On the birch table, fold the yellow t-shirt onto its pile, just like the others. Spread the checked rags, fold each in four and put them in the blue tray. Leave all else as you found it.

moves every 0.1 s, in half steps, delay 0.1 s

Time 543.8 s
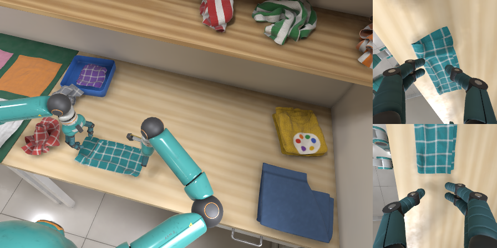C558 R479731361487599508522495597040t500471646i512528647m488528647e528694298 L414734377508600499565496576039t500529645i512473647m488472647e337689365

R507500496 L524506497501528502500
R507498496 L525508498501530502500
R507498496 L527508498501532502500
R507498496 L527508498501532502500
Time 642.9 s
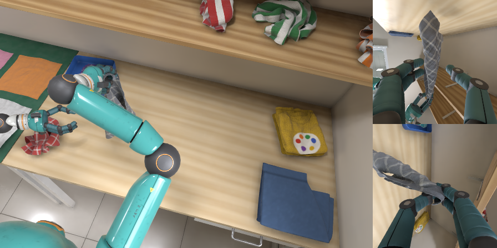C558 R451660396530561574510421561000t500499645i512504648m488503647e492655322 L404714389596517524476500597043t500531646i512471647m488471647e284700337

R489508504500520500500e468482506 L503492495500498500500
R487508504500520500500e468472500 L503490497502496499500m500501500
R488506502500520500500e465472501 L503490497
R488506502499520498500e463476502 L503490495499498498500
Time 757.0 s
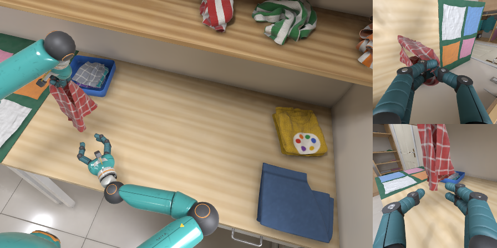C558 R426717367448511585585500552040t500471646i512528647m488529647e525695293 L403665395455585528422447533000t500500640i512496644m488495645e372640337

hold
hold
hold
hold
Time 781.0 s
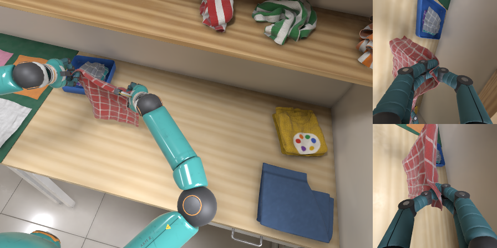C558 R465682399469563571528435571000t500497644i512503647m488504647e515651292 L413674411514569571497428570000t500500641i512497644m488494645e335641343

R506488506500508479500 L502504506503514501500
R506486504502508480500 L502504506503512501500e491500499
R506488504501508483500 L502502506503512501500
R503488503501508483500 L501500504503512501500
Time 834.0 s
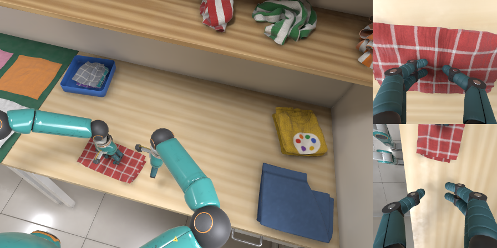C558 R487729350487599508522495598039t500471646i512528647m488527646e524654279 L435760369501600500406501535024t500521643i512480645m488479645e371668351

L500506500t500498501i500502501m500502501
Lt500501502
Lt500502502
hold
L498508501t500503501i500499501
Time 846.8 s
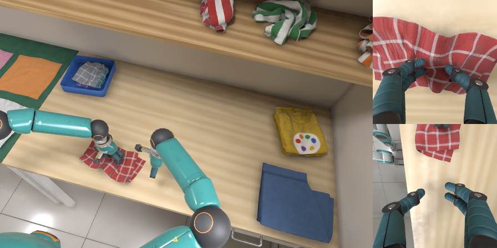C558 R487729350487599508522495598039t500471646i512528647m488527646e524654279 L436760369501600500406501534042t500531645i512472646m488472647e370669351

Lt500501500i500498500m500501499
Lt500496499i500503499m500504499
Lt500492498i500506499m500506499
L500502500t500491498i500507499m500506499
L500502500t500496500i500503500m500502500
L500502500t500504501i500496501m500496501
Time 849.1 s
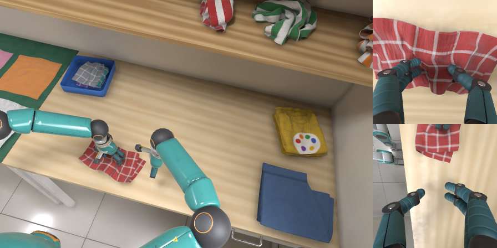C558 R487729350487599508522495598039t500471646i512528647m488527646e524654279 L436760369501600499406501534049t500532645i512466646m488466647e370669351

hold
Lt500498500i500504500m500503500
Lt500500501
Lt500501501
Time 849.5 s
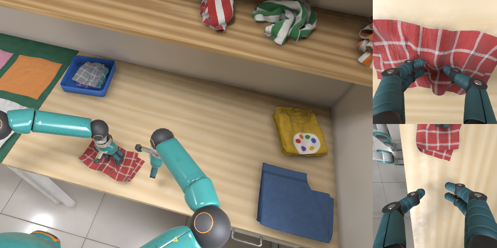C558 R487729350487599508522495598039t500471646i512528647m488527646e524654279 L436760369501600499406501534034t500525645i512474646m488473646e370669351

Lt500500501
hold
Lt500501501
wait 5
Lm500499501
L500504500
hold
hold
L500502500i500501501
hold
Lt500504501i500498501m500498500
Lt500509500i500493500m500494500
Lt500512500i500490500m500492500
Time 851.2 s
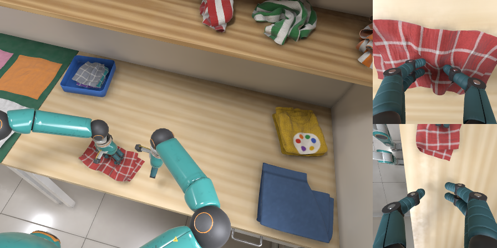C558 R487729350487599508522495598039t500471646i512528647m488527646e524654279 L436760369501600500406501534039t500528645i512473646m488470647e370669351

Lt500511500i500490500
Lt500508500i500491500
Lt500504500i500493500
Lt500502500i500493500m500498500
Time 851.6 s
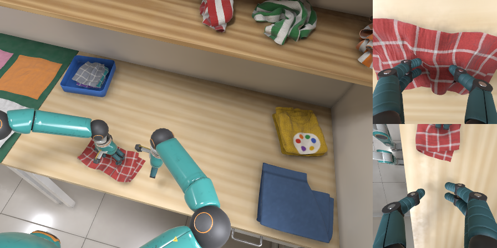C558 R487729350487599508522495598039t500471646i512528647m488527646e524654279 L436760369501600500406501534055t500537645i512465646m488465647e370669351

Lt500503500i500491500m500496500
Lt500504501i500491501m500495500
Li500497501
L500502500t500503500i500502500m500496500
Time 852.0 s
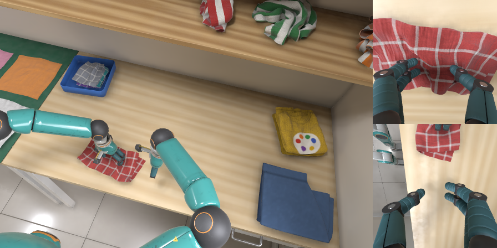C558 R487729350487599508522495598039t500471646i512528647m488527646e524654279 L436760369501600500406501534063t500539646i512457647m488461646e370669351

Lt500505500i500502500m500496500
Lt500505500m500498500
Lt500507500i500498500m500497500
L498504501
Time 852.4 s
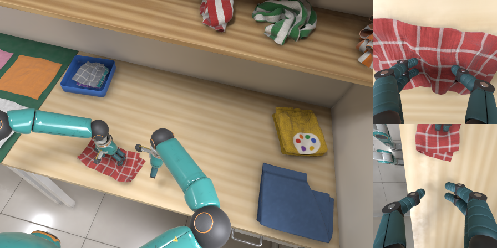C558 R487729350487599508522495598039t500471646i512528647m488527646e524654279 L436760369501600500406501534066t500542645i512459647m488459646e370669351

Lt500507500i500496500m500495500
Lt500506500i500495500m500495500
L500502500
Lt500505500i500495500m500496500
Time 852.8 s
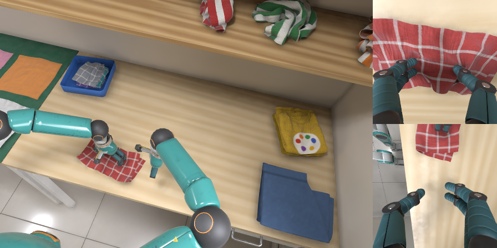C558 R487729350487599508522495598039t500471646i512528647m488527646e524654279 L436760369501600500406501534074t500546645i512456646m488455646e370669351

Lt500507500i500494500m500495500
Li500494500
Lt500507499i500493500m500495500
L498504501
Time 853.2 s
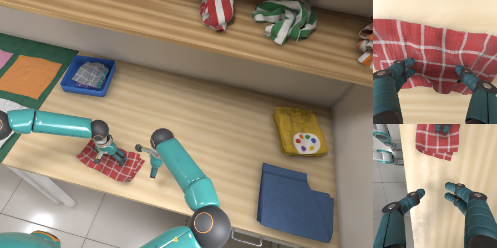C558 R487729350487599508522495598039t500471646i512528647m488527646e524654279 L436760369501600500406501534083t500551645i512451646m488451646e370669351

Lt500507500i500494500m500495501
Lm500495500
L500502500t500508500i500493500m500494500
Li500496500
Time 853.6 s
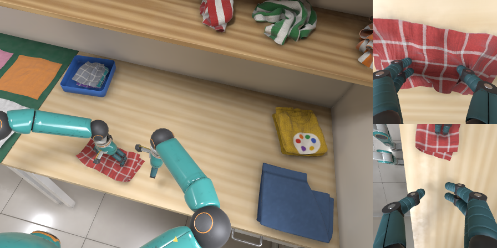C558 R487729350487599508522495598039t500471646i512528647m488527646e524654279 L436760369501600500406501534092t500555645i512445647m488447647e370669351

Lt500508499i500499500m500494500
Li500501500
Lt500507499i500499500m500494499
hold
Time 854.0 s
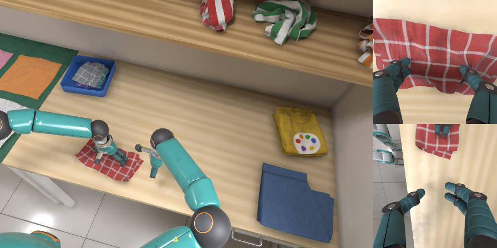C558 R487729350487599508522495598039t500471646i512528647m488527646e524654279 L436760369501600500406501534102t500561645i512444647m488442647e370669351

Lt500505500i500496500m500494499
Lt500503500m500499500
L500504500t500504500i500494500
Lt500503500i500494500
L500502500t500504500i500493500m500499501
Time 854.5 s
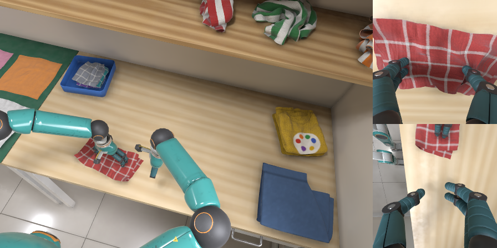C558 R487729350487599508522495598039t500471646i512528647m488527646e524654279 L436760369501600500406501534109t500565645i512440647m488438646e370669351

Li500494499
Lt500505499i500494499m500497500
Li500496499
Lt500505499i500498500m500495500
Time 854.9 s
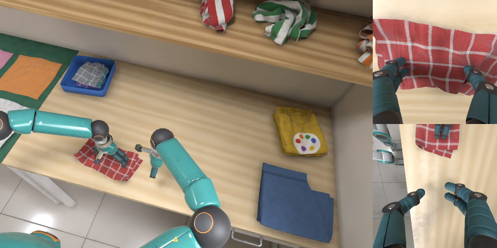C558 R487729350487599508522495598039t500471646i512528647m488527646e524654279 L436760369501600500406501534117t500569645i512432646m488436647e371669351

Lt500504500i500500501
Li500501501m500496500
Lt500501500i500501500
L498504501t500500501i500501500
Lt500499501m500501500
hold
L500502500t500496501i500502500m500502500
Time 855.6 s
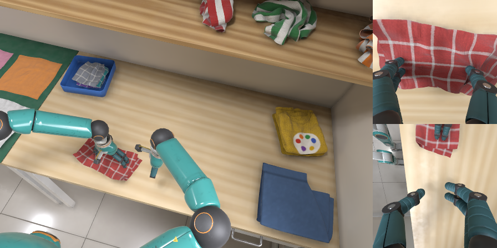C558 R487729350487599508522495598039t500471646i512528647m488527646e524654279 L436760369500600500406500535122t500571645i512432647m488432647e371669351

Lt500492502i500505501m500504501
Lt500489503i500507502m500506502
Lt500490502
Lt500494501i500503501m500503501
Lt500497500i500501500m500500499
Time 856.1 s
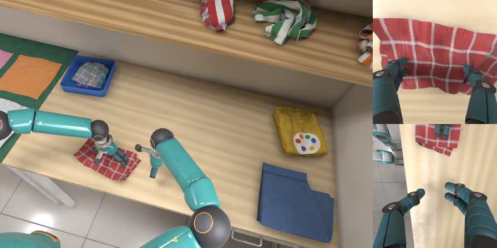C558 R487729350487599508522495598039t500471646i512528647m488527646e524654279 L435760369500600500406500534111t500565647i512438648m488437648e370669351

Lt500499500i500499499m500499499
hold
Lt500499500
L500500500
L500494500
L500488500
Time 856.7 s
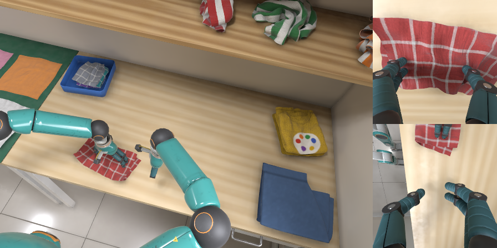C558 R487729350487599508522495598039t500471646i512528647m488527646e524654279 L435760369500600500406500534111t500565646i512437647m488436647e370668351

L503484501t500504499i500496499m500497499
L503480501500502500500
L500478500
L498478501t500501500i500499500m500499500
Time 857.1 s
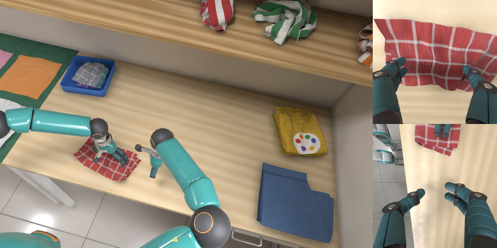C558 R487729350487599508522495598039t500471646i512528647m488527646e524654279 L436756369501600500406501535116t500567645i512434646m488434647e369667351

L498480501t500498500i500501500m500501500
L496480501500502500500t500493501i500504501m500504501
L492480502500504500500t500496500i500504500m500504500
L490482503500504500500t500496500i500505500m500505500
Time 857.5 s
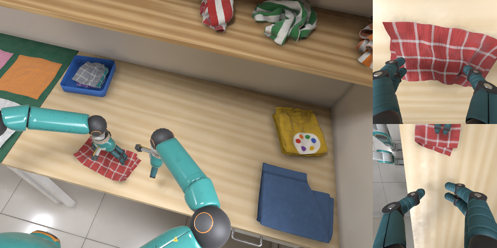C558 R487729350487599508522495598039t500471646i512528647m488527646e524654279 L435751369501600500407501536112t500564646i512435647m488435647e367664351

L490484503i500505500m500504500
L492488502500502500500i500505500m500504500
L494490502t500498500i500503500m500503500e493490498
L496496501500502500500t500497500e501488496
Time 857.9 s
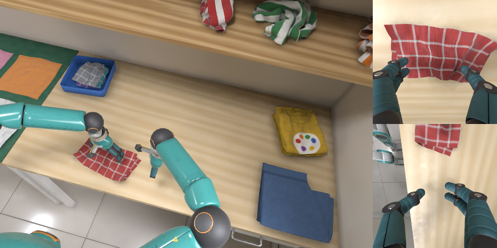C558 R487729350487599508522495598039t500471646i512528647m488527646e524654279 L433748369501600500407501538104t500562646i512441647m488440647e366663351

L498498501t500497501i500504501m500503501e497496499
L499500498t500491501i500509501m500508501e503502501
Lt500499500i500501500m500501500
L501500502t500500499m500500499
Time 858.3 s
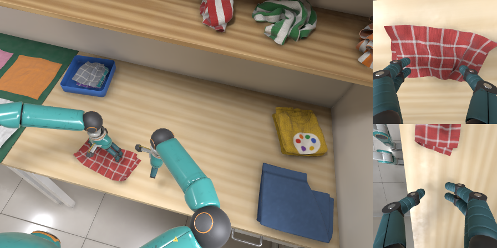C558 R487729350487599508522495598039t500471646i512528647m488527646e524654279 L433748369501600500408501539092t500555647i512447647m488446648e365662351

L494502508500502500500
L490502516t500499499i500500499m500501499
L486504523500504500500t500497500i500503500m500503500
L484506528499506498500
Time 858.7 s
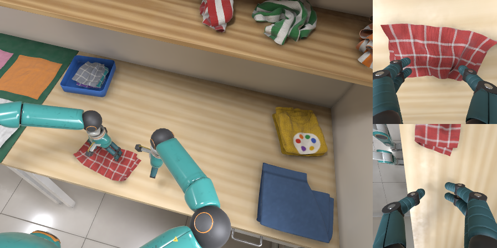C558 R487729350487599508522495598039t500471646i512528647m488527646e524654279 L431748372501600500408501540094t500556645i512445647m488445646e364663352

L484510528t500496500i500503500m500504500
L484512528500504500500t500491500i500506500m500507500
L486514523500504500500t500499500i500502500m500502500
L490514520500504500500t500495500i500506500m500505500
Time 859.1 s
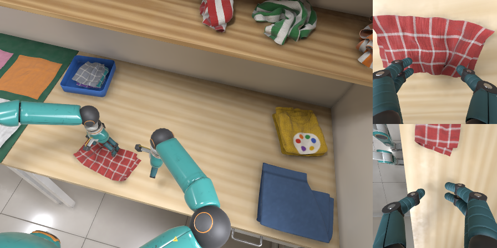C558 R487729350487599508522495598039t500471646i512528647m488527646e524654279 L428750378501600499410502543082t500549646i512450647m488451646e362666353

L494518513t500503500i500498500m500497500
L496520508500502500500t500503500
L497522505
L497522505
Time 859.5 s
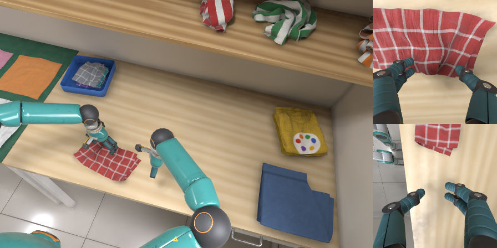C558 R487729350487599508522495598039t500471646i512528647m488527646e524654279 L427754381502600499411502545085t500552646i512449647m488449647e361669354

L499520503e508504499
L500516500e506500498
L502508499e502502499
hold
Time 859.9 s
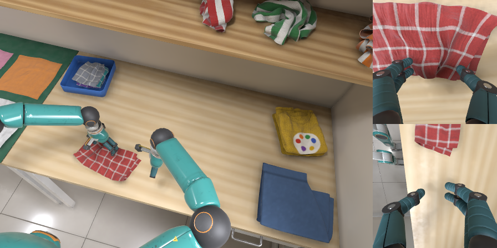C558 R487729350487599508522495598039t500471646i512528647m488527646e524654280 L426758381502600499411502545087t500553646i512449647m488448647e362671354

hold
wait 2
L500502500
hold
L500504500
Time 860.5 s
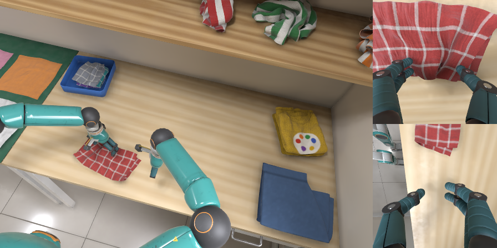C558 R487729350487599508522495598039t500471646i512528647m488527646e524654279 L426758381502600499411502545087t500553646i512449647m488448647e362671354

L500504500
L500504500
L500504500
L500504500
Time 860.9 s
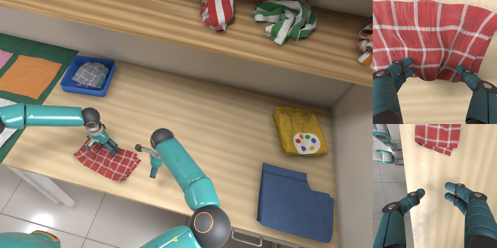C558 R487729350487599508522495598039t500471646i512528647m488527646e524654279 L426759381502600499411502545087t500553646i512449647m488448647e363671354

L500504500
hold
L500504500
hold
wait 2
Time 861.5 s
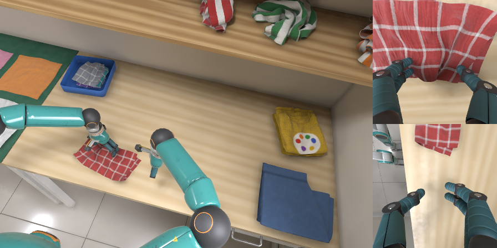C558 R487729350487599508522495598039t500471646i512528647m488527646e524654279 L427760381501600499411501545087t500553646i512449647m488448647e363671354

L498504501500500500500
L498504501501500502500
L500502500501500504500
hold
L498504501
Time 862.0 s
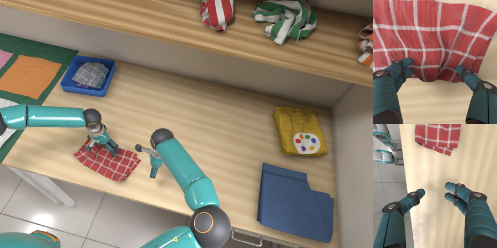C558 R487729350487599508522495598039t500471646i512528647m488527646e524654279 L427760381499600500411499545088t500553646i512448647m488448646e364671354

hold
hold
Lm500501500
hold
hold
Li500501500m500501501
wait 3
L500504500500500500500
L500504500499500498500
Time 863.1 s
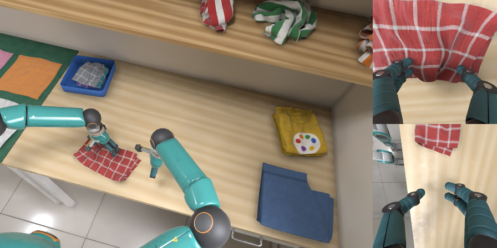C558 R487729350487599508522495598039t500471646i512528647m488527646e524654279 L427760381500600500411500545088t500553646i512448647m488448647e363671354

Lt500499500m500501500
Lt500501500i500498500m500499500
hold
L498502501t500504500i500496500m500496500
Lm500495500
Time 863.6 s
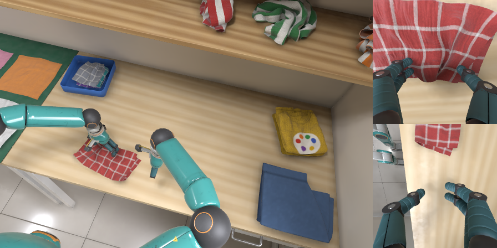C558 R487729350487599508522495598039t500471646i512528647m488527646e524654279 L427760381501600500411501545089t500554645i512447647m488448647e363671354

L498504501t500504500
Lm500496499
Lt500505499i500498500m500495499
hold
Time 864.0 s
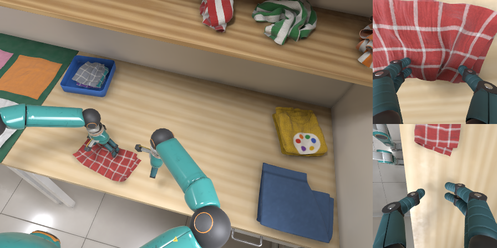C558 R487729350487599508522495598039t500471646i512528647m488527646e524654279 L427760381501600500411501545096t500557645i512445647m488443646e363671354

Lt500504499m500499500
Lm500501500
Lt500504500i500496500m500500501
hold
L500504500i500496500
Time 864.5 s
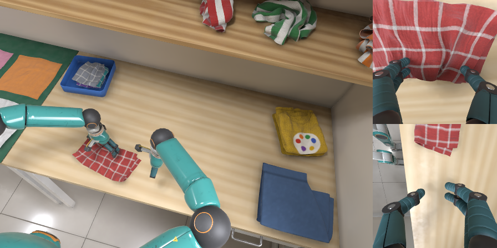C558 R487729350487599508522495598039t500471646i512528647m488527646e524654279 L426760381501600500411501545104t500562645i512441647m488441647e363671354

hold
Lt500503500i500497499m500497499
Li500499499
Lt500505500i500498500m500494499
Lm500494499
L498502501m500495500
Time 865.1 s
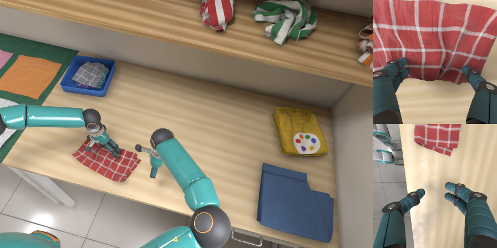C558 R487729350487599508522495598039t500471646i512528647m488527646e524654279 L427760381501600500411501545111t500566645i512438646m488438646e363671354

hold
Lt500503500i500498500
L498504501t500502500m500501500
Lt500503500i500496500m500499500
hold
Lt500501501
Lt500500501
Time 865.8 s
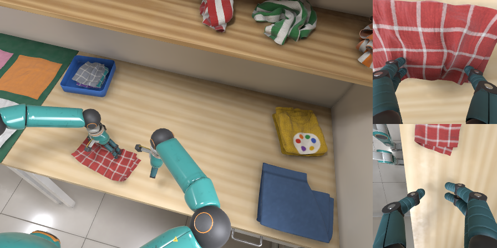C558 R487729350487599508522495598039t500471646i512528647m488527646e524654279 L426760381500600500411500545119t500570645i512433646m488433646e363671354

Lt500501500i500498500m500497500
Lt500501500m500498500
Lt500502500i500497500m500497500
L501502502
hold
L498504501
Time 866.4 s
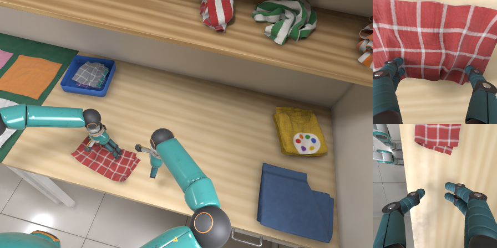C558 R487729350487599508522495598039t500471646i512528647m488527646e524654279 L427760381500600500411500545125t500571646i512430646m488430646e363672354

Lt500501500i500498500m500498500
hold
Lt500500501
Lt500499501
Lt500500501i500498500m500498500
Lt500499501
hold
hold
L500504500
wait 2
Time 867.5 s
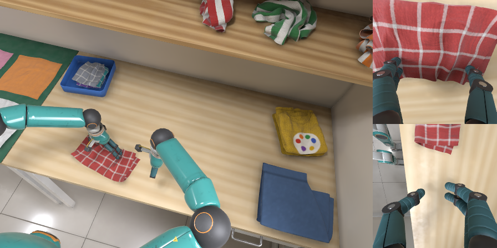C558 R487729350487599508522495598039t500471646i512528647m488527646e524654279 L427760381500600500411500545126t500572647i512426646m488426646e364671354

L498502501
hold
hold
L500504500
hold
Lt500501500
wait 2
L498500501
L498498501
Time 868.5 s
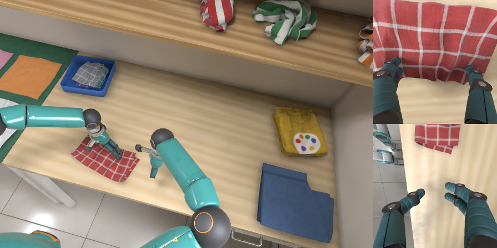C558 R487729350487599508522495598039t500471646i512528647m488527646e524654279 L427760381500600500411500545126t500573647i512426646m488426646e363671354

L498494501
L500492500t500501499
L501490502t500502499
L502490499t500502499
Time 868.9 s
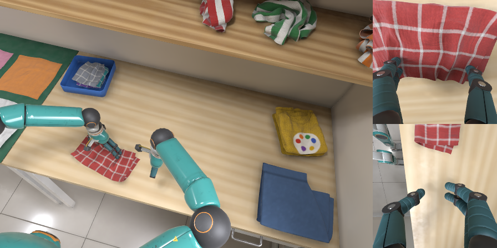C558 R487729350487599508522495598039t500471646i512528647m488527646e524654279 L426758381501600500411501545126t500573646i512426646m488426646e363671354

L500490500
L500490500
L500490500
L502490499
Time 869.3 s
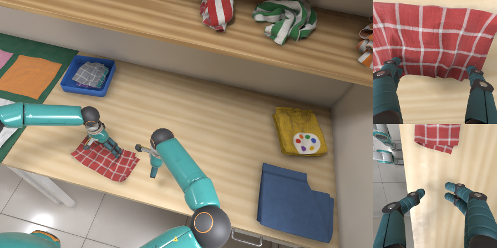C558 R487729350487599508522495598039t500471646i512528647m488527646e524654279 L426756381501600500411501545126t500574646i512426646m488426646e362670354

L500492500
L500494500i500501501m500501501
L500494500
L499494498t500499500i500502500
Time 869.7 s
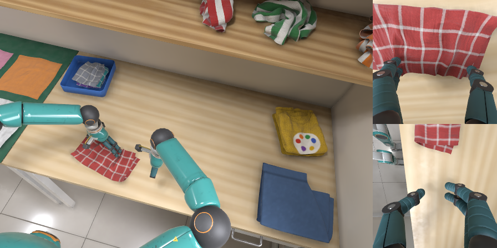C558 R487729350487599508522495598039t500471646i512528647m488527646e524654279 L426754381501600500411501545126t500575646i512426647m488426646e362669354

L499494498t500495501i500504501m500504501
L501496496t500497500i500503500m500503500
L501496496t500497500i500503500m500504500
L501494496t500498501m500501501
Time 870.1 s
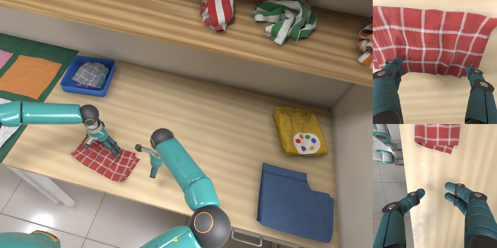C558 R487729350487599508522495598039t500471646i512528647m488527646e524654279 L426753380501600500411501545125t500571646i512429647m488429647e362668354

L500494494t500486504i500510503m500510503
L502494493t500495499i500503499m500506499
L502496493t500495498i500502499m500507498
L501496491i500503498m500505498
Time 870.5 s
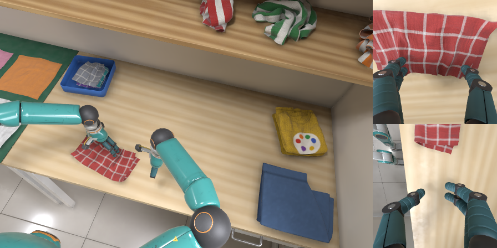C558 R487729350487599508522495598039t500471646i512528647m488527646e524654279 L427752379501600500411501545109t500562648i512436649m488437649e361667354

L499498492t500499500i500500499m500498500
L501498491t500492501i500509501m500506501
L501498491t500498500i500504500m500504500
L502500493t500495499i500508500m500506499
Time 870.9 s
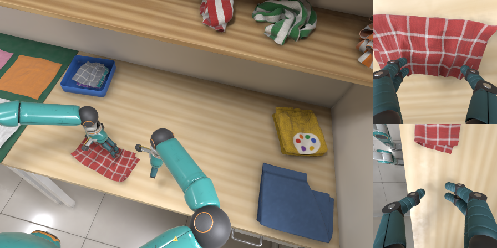C558 R487729350487599508522495598039t500471646i512528647m488527646e524654279 L427751377501600500411501545100t500558647i512441647m488441648e361666353

L502500493t500500499i500501500m500499500
L501500491t500490501i500508501m500506501
L501500491t500497500i500503500m500504500
L501500491t500491499i500506499m500509499
